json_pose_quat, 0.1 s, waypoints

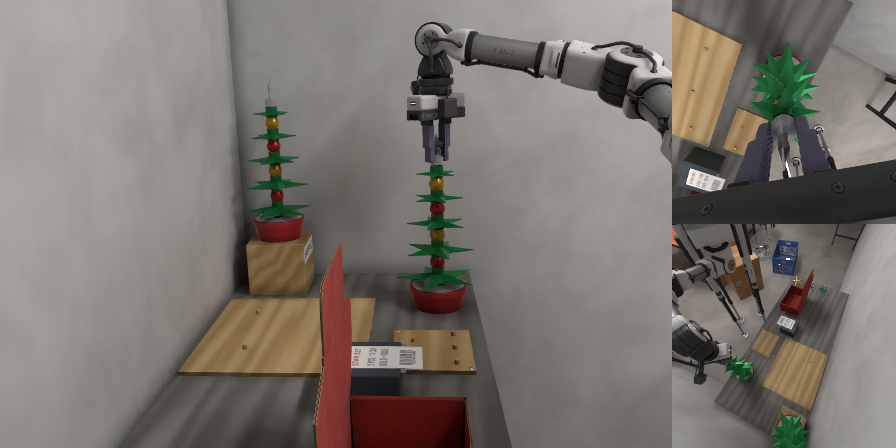R 827 -118 311, -1 0 -100, -17 -99 0, 25. Base. Camera -64 919 512, 74 -63 -24, -66 -75 -4
{"arm": {"position": [0.827, -0.118, 0.311], "rotation": [0.002, -0.996, 0.084, 0.005], "gripper": 0.025}, "base": [0.000, 0.000, 0.000]}

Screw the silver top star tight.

{"arm": {"position": [0.827, -0.118, 0.310], "rotation": [-0.002, -0.945, 0.326, 0.001], "gripper": 0.014}}
